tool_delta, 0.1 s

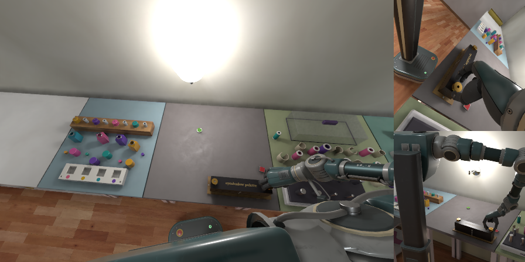R 318 733 164, 0 100 -1, -100 0 -1, 33, tips 15 23 124, 24 71 125, 6 71 125, -10 41 64, -21 39 58. Base. Camera 822, 0 85 52, 100 0 0

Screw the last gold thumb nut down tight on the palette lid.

R499500501501500456499t500500499i500500500m501500500r500500501l500500502
